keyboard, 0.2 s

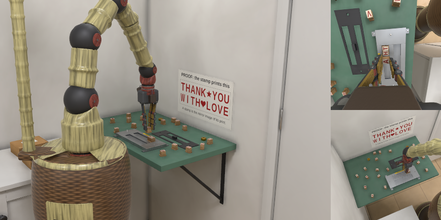R -78 639 1937, 1 100 -1, -82 0 -57, 21. Camera 723, 0 28 96, 100 -1 0

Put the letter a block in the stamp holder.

> a3 f5 w3 q1 x11
